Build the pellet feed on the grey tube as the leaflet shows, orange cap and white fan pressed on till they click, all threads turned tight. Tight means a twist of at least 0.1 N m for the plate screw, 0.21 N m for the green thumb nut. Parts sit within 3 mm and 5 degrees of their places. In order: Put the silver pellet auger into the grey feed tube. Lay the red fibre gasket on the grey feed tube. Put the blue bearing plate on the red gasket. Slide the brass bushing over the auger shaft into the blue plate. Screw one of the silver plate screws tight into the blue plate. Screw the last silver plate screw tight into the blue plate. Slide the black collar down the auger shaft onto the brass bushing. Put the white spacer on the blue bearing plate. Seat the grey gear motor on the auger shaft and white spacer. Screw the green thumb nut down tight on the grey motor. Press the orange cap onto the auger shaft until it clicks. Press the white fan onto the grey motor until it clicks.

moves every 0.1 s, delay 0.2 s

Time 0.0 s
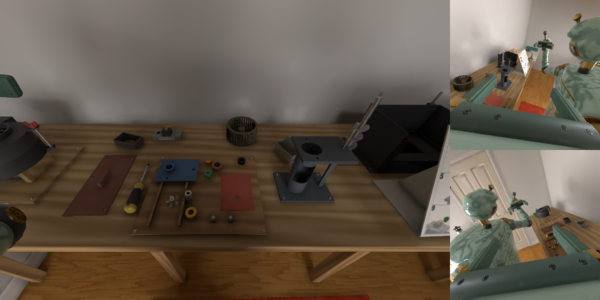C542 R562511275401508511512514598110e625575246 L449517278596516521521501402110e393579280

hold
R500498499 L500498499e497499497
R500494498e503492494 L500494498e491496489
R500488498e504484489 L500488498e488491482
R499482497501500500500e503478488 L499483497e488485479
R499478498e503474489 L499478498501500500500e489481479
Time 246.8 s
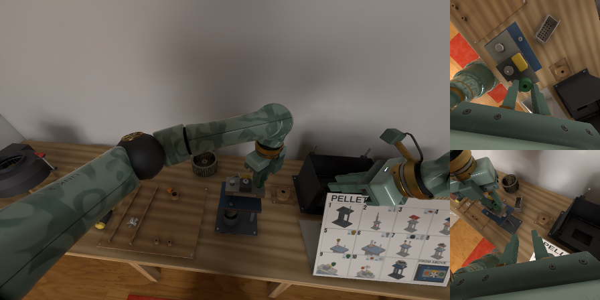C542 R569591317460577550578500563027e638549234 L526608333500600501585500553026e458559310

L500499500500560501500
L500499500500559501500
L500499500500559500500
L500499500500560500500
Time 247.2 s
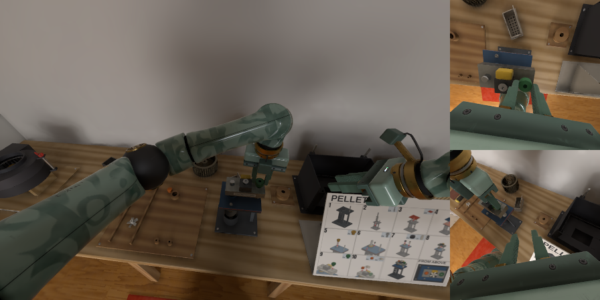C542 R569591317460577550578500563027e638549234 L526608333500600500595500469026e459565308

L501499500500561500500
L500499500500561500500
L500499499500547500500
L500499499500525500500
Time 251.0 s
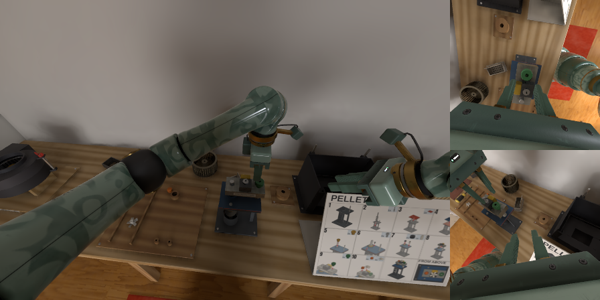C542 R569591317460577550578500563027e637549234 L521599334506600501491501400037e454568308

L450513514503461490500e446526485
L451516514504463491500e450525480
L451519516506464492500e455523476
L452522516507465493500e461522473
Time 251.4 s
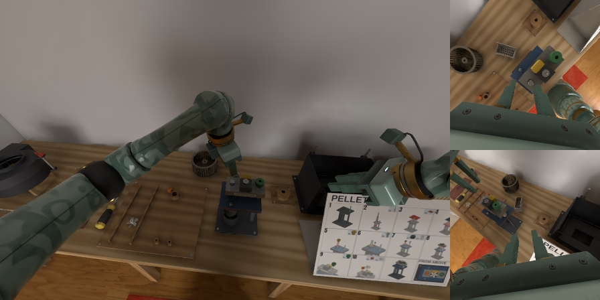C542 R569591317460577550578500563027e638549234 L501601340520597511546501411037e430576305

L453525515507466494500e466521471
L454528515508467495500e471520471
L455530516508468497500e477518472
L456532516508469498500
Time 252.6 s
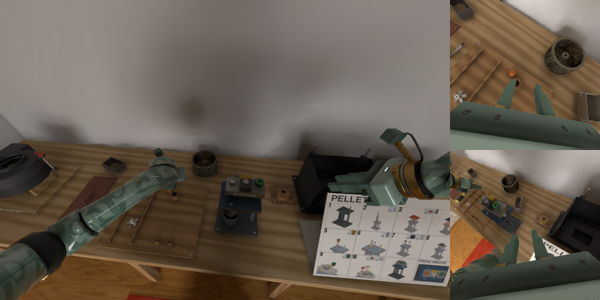C542 R569591317460577550578500563027e638549234 L444641359482582555595500531037e405598276

L489530511503490502500
L494519507502494501500
L498508503
hold
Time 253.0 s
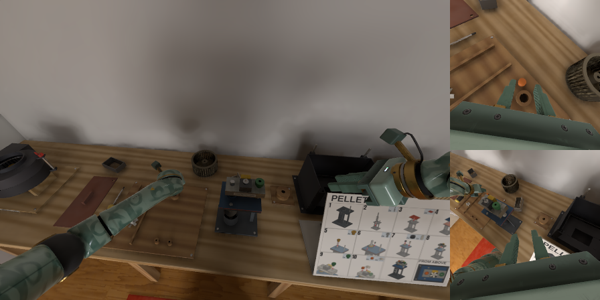C542 R569591317460577550578500563027e638549234 L435658365466577554585500553037e413601277

hold
hold
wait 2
L498506501
L496514503
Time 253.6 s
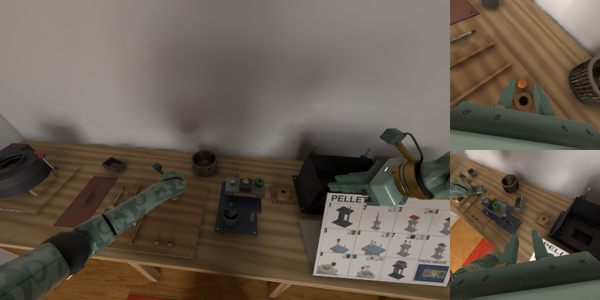C542 R569591317460577550578500563027e638549234 L435660366465577554584500555037e414602278

L494522507499500499500
L493525509
L495521508500500500500
L496514505
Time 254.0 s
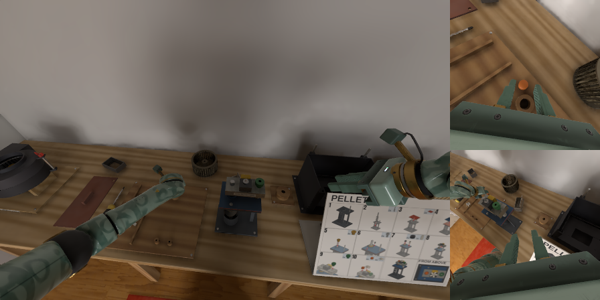C542 R569591317460577550578500563027e638549234 L433666367465577553584500555037e416601279

L499506503
L499502500
hold
hold
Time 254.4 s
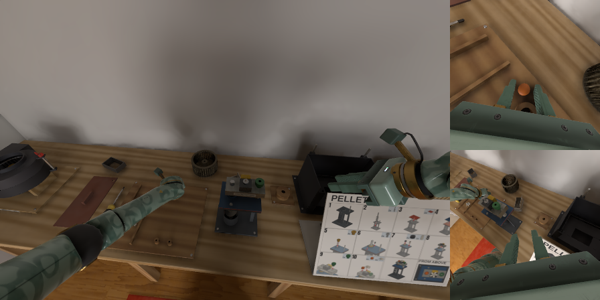C542 R569591317460577550578500563027e638549234 L432672370465577553584500555037e420601282

L500499500500500500477
hold
hold
hold
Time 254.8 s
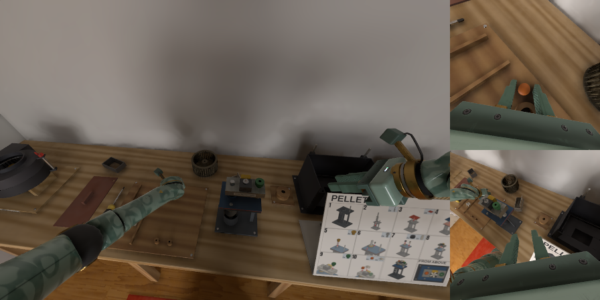C542 R569591317460577550578500563027e638549234 L432672370465577553584500555022e420601282

hold
L500500500500500500490
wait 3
L500492499
L500483499500501500500
L503470498500505500500
L507458495500511500500
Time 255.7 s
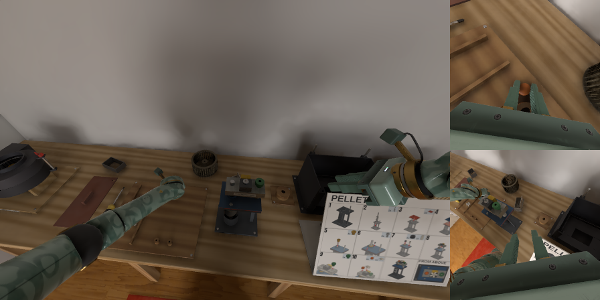C542 R569591317460577550578500563027e638549234 L432671370465577553584500555022e420601282

L514451491500516500500
L521451487500520500500
L528453484500523500500
L533455481500525500500
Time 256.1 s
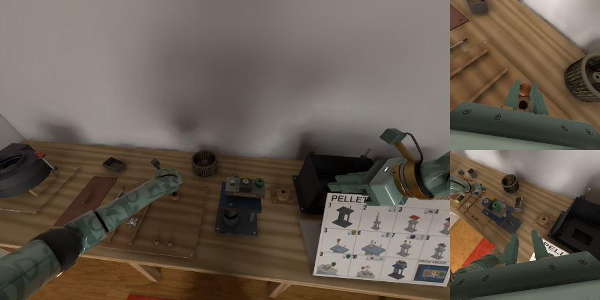C542 R569591317460577550578500563027e638549234 L435655368473577558591500542022e409599278

L537459480499525499500
L540462479499526499500
L542463479500526500500
L544465478500526500500
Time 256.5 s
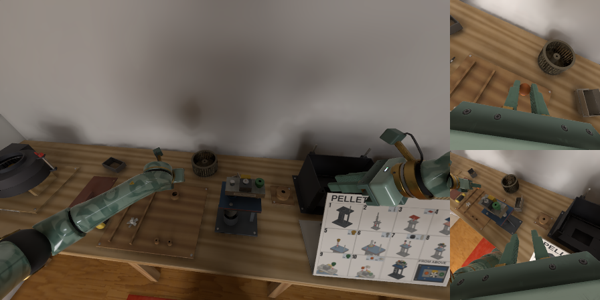C542 R569591317460577550578500563027e638549234 L448636360494577564600500509022e399594276

L546467478499527500500
L548468478499527499500
L550470478500527499500e511494516
L551472478500527499500e516495518
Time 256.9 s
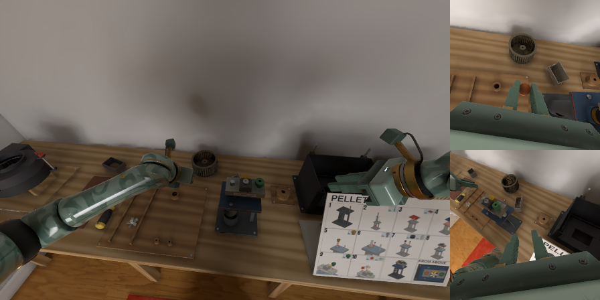C542 R569591317460577550578500563027e638549234 L467621352518577561596501471022e397589280

L552474478500528500500e519494520
L551478479500529500500
L548484481499528499500
L542491484499525499500
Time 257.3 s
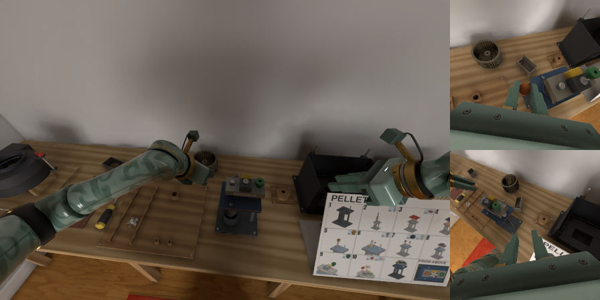C542 R569591317460577550578500563027e638549234 L488609342540577549577501436022e403586287

L529498489500519499500
L515504494500512499500
L504504497500506499500
hold
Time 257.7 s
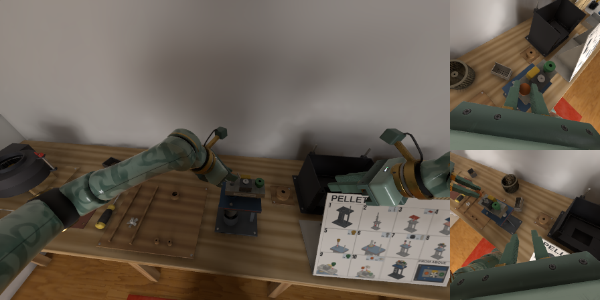C542 R569591317460577550578500563027e637549234 L506605336555577532550500413022e411584294

L500500500
hold
hold
hold
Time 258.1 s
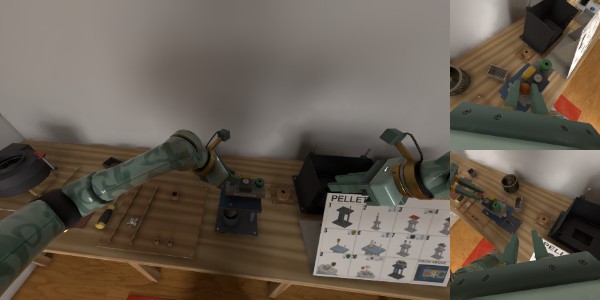C542 R569591317460577550578500563027e638549234 L507606336557577529545500411022e411584294

L499503500
L498507500
L498509500
L499508500
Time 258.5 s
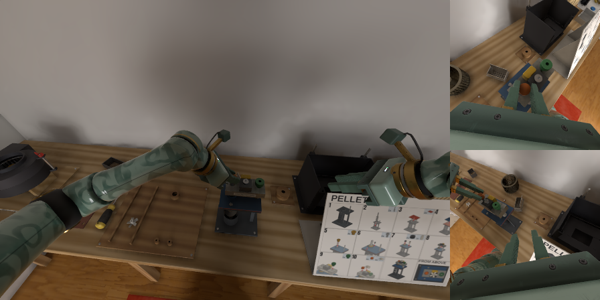C542 R569591317460577550578500563027e638549234 L507607336557577529545500411022e411585294

L500507500
L500509499
L501506500
hold
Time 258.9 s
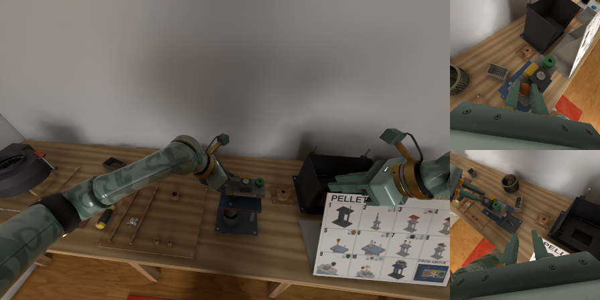C542 R569591317460577550578500563027e638549234 L506610336558576529545500411022e411586293

hold
L501506500500500503510
L501506500500500503508
hold
hold
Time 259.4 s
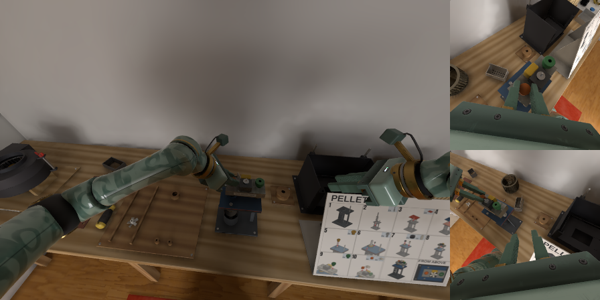C542 R569591317460577550578500563027e638549234 L506610336558576529545500411023e411586292

L502503497
L502497497
L502491497
L501486497e502496504
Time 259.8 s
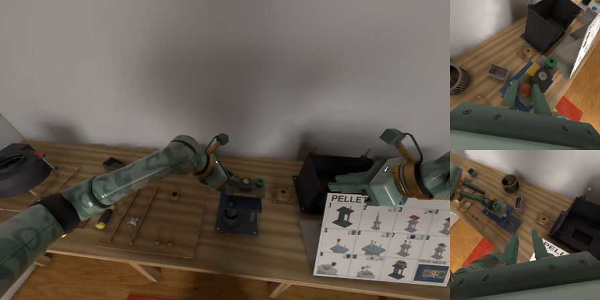C542 R569591317460577550578500563027e638549234 L506610336557576530545500411029e411586292

L499488499
L499494500
hold
hold
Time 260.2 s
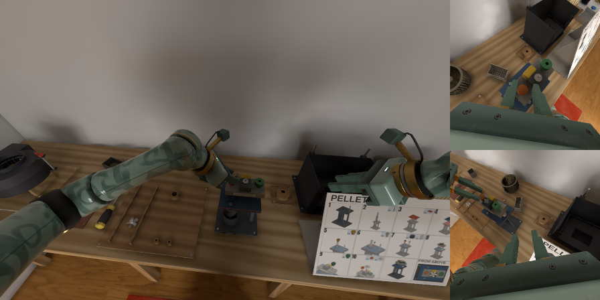C542 R569591317460577550578500563027e638549234 L506606336557577529545501411030e411584294

hold
L500500500500500500470
L500500500
hold
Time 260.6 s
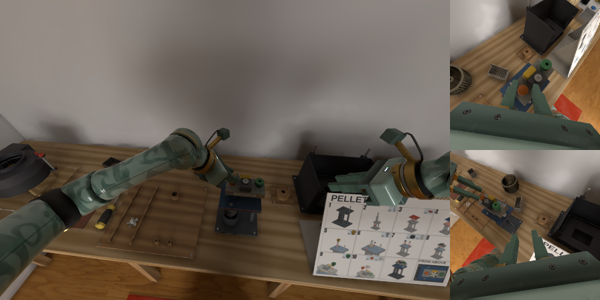C542 R569591317460577550578500563027e638549234 L506605336556577529545501411029e411584294

hold
L500500499
L500502499
L500505500
L500505500
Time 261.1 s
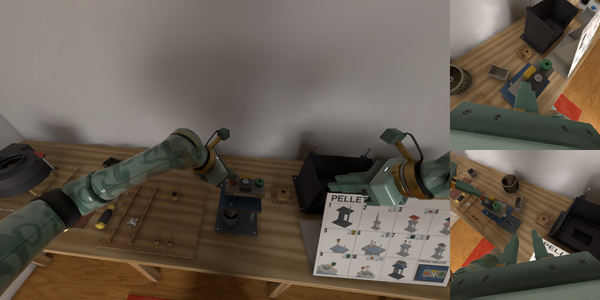C542 R569591317460577550578500563027e638549234 L506606336556577529545501411000e411584294

L500503500
hold
hold
hold
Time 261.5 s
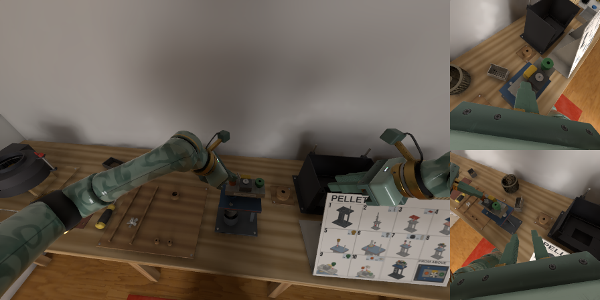C542 R569591317460577550578500563027e638549234 L506607336557577529545500411000e411585293

L500502499
L500503499
hold
hold
hold
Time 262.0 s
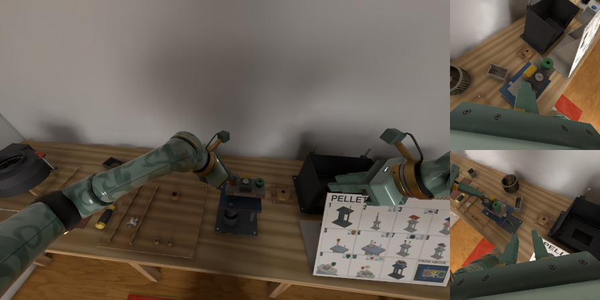C542 R569591317460577550578500563027e638549234 L506607336557577529545501411000e411585293

L500506500
L500510500
L499513500499500500500
L500515500
L500515500
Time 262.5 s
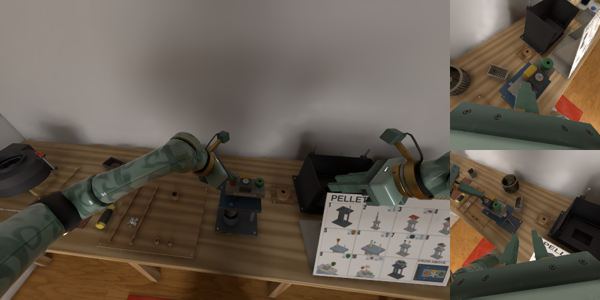C542 R569591317460577550578500563027e638549234 L506608336557576530545501411000e411586293

hold
hold
L500517500
L500518500
hold
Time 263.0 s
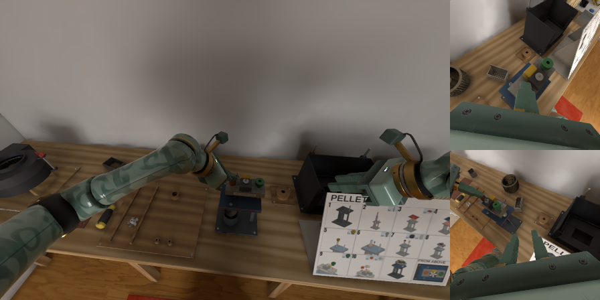C542 R569591317460577550578500563027e638549234 L506608336559575530545501411000e410586293

hold
L500512500
L500505500
L499495501498498503500
L496486501499496502500
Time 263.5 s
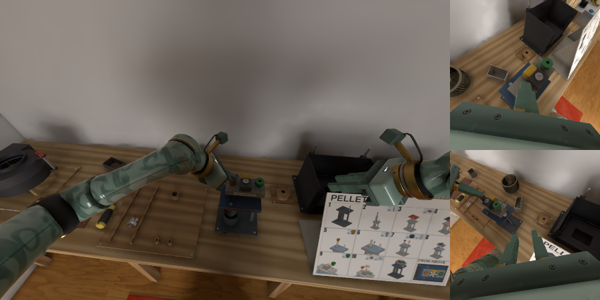C542 R569591317460577550578500563027e638549234 L506608336559575530545501411000e410586293

L484488499499490501500
L469500497499483501500e480500488
L457512496499480501500e472506478
L451519495499479501500
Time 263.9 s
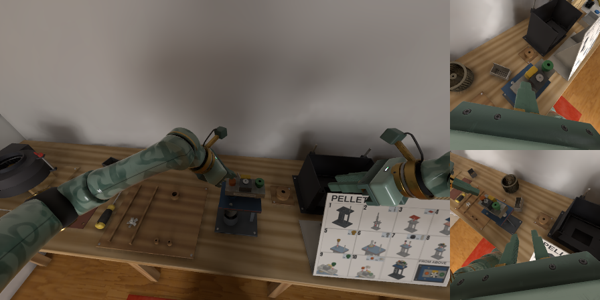C542 R569591317460577550578500563027e637549234 L503604336554577533552500414000e408583293

L450523494499479501500
L450524493499480501500
L450524493499481501500
L450525493499481502500
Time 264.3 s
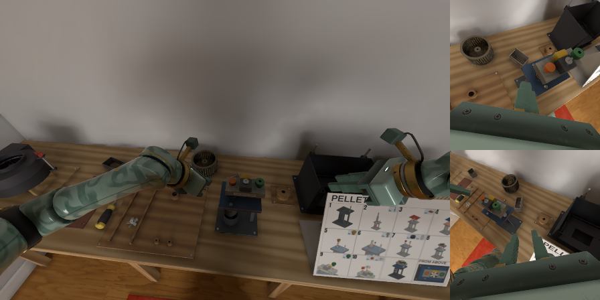C542 R569591317460577550578500563027e638549234 L484611333541578546575500434000e395585282

L450525493499481501500
L450525492499481501500
L450525492499481501500e479491470
L450525492499481501500
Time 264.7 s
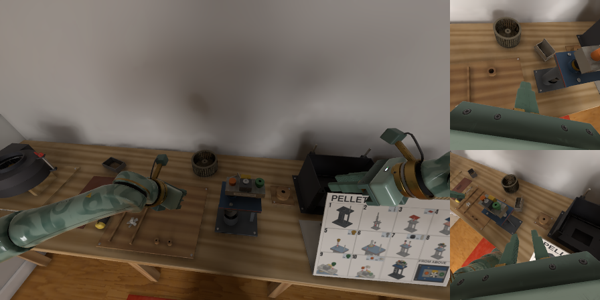C542 R569591317460577550578500563027e638549234 L462622330526580555590500457000e383583269

L450526492499481501500
L451526492499481501500
L451527492498481500500
L451528493498481500500
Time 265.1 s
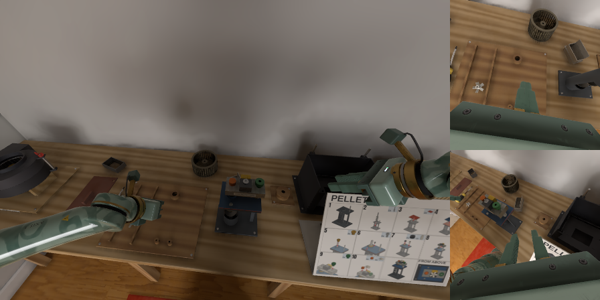C542 R569591317460577550578500563027e638549234 L441633327510580559599500484000e374578257

L452530494499481501500
L455531495499481501500
L461533498499482500500
L469533502499484500500
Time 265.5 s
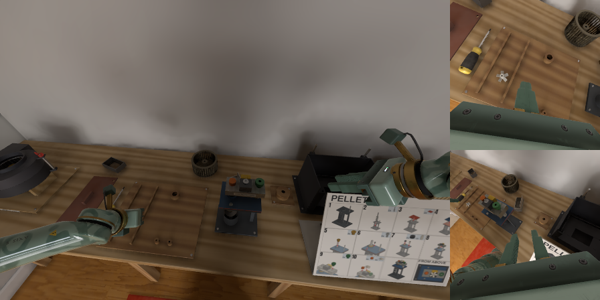C542 R569591317460577550578500563027e638549234 L420645324493582557599500512000e370573251

L481527503499489500500
L491517504499494500500
L497508502
hold
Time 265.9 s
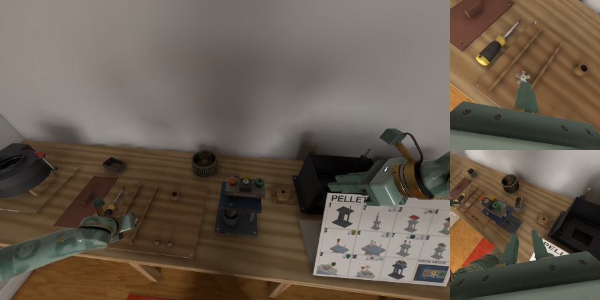C542 R569591317460577550578500563027e638549234 L406658324481583553594500534000e372578249

hold
hold
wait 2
L500500500500500500528
hold
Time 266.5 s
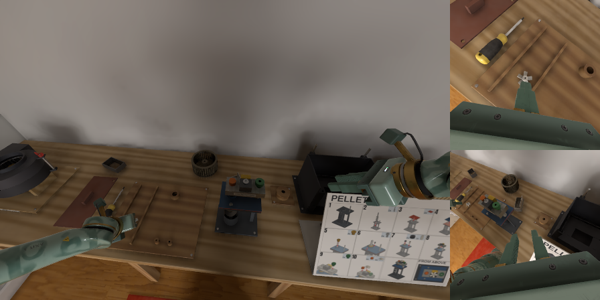C542 R569591317460577550578500563027e638549234 L405661324480583552593500536000e373579249

hold
hold
hold
L499501503
L498504508501500501500
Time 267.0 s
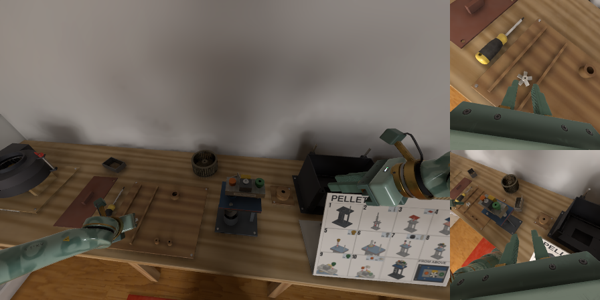C542 R569591317460577550578500563027e638549234 L405661324480583552593500536028e373579250

L497510512
L496516513
L496518512
L497518508
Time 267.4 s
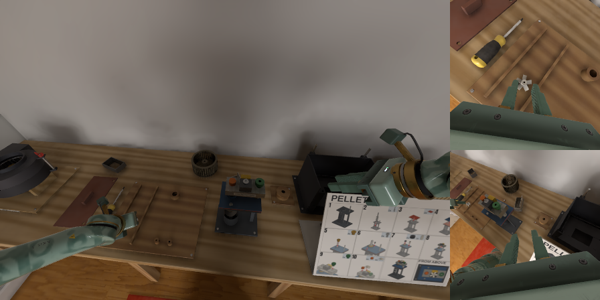C542 R569591317460577550578500563027e638549234 L404664328479582553593500536028e375582251

L498514505
L499509503
L500504501
L499501500
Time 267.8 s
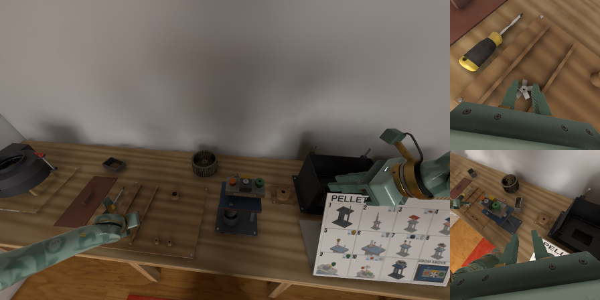C542 R569591317460577550578500563027e638549234 L403671331479582553593501536028e379586253

hold
hold
hold
hold
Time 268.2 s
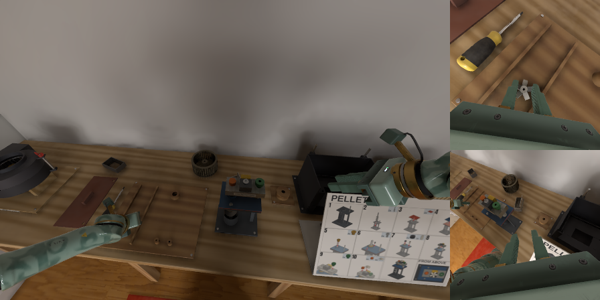C542 R569591317460577550578500563027e638549234 L403671332479582553593501536028e379587253

L500500500500500500480
hold
hold
hold
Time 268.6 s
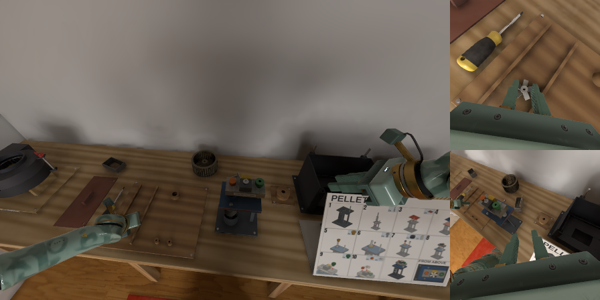C542 R569591317460577550578500563027e638549234 L403672332479582553593501536014e379587253

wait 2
L500493500
L501484500
L505471500500502500500
L511461500500505500500
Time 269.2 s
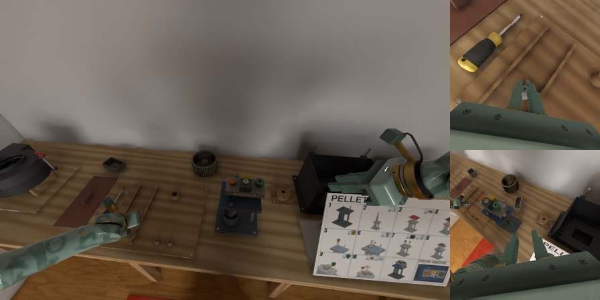C542 R569591317460577550578500563027e638549234 L403670332479582553593501536013e379587253

L520456500500508500500
L529455501500510499500
L535457501500510499500
L539460501500510500500
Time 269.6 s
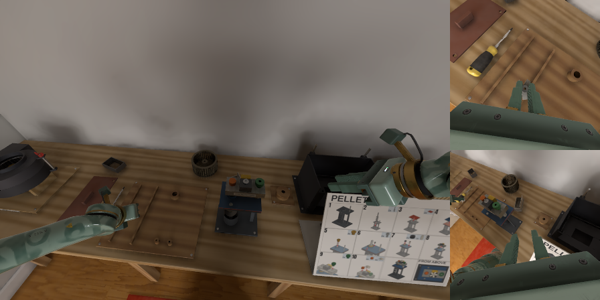C542 R569591317460577550578500563027e638549234 L409653332484582555596500528013e374579253

L542463501500511500500
L544465502500511500500
L545467501500511500500
L546468501500511500500
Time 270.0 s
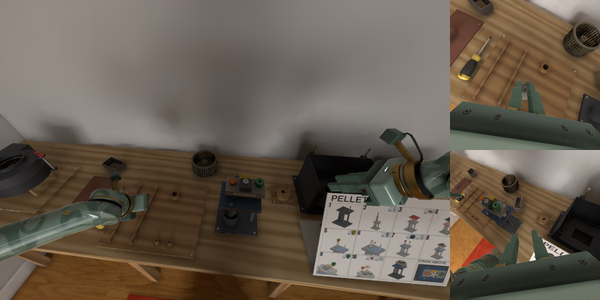C542 R569591317460577550578500563027e638549234 L426636332493582556599500513013e374577257

L547469501500511500500
L548470501500511500500
L548471501500511500500e530517527
L548472501500511499500
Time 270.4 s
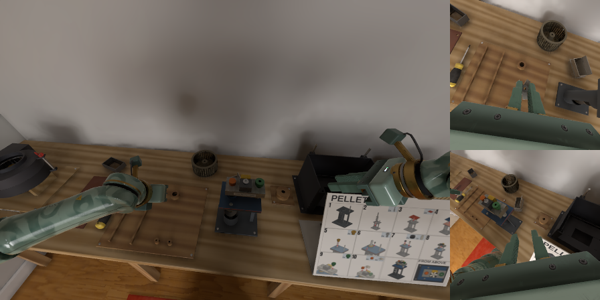C542 R569591317460577550578500563027e638549234 L446623333502582557600501497013e381582266

L549473500500511499500
L550474500500511500500
L550475500500511500500
L551476500500512500500
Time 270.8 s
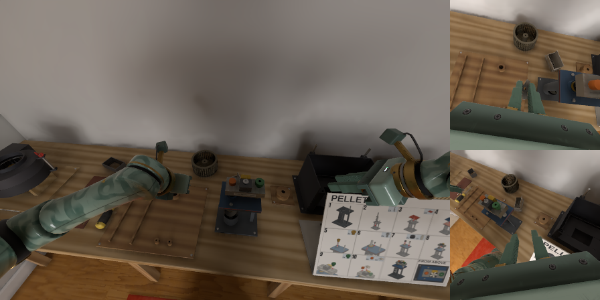C542 R569591317460577550578500563027e638549234 L467611333511582556598500480013e394588278

L551477500500512500500e542498527
L552478500501513499500e543496524
L552481500501513499500e542494521
L553484500500513499500e542493517
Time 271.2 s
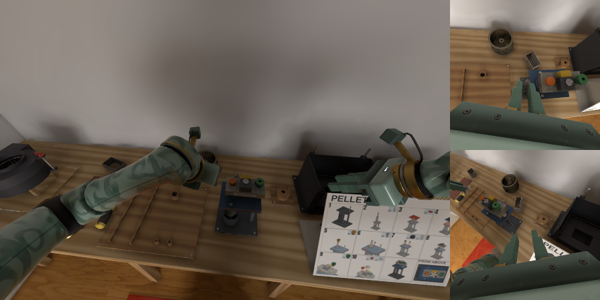C542 R569591317460577550578500563027e638549234 L489601334520583553593501464013e412587292

L550491499500514499500e538496510
L543499499500514500500e531500504
L528506499500510499500
L513510499500506499500
